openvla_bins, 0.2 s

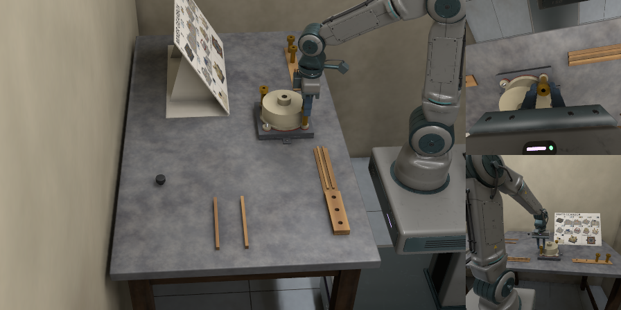R 209 -133 1780, -1 75 66, -1 66 -75, 25. Base. Camera 1161, 0 -75 -66

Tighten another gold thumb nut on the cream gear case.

127 128 128 129 122 123 84 128 128 128
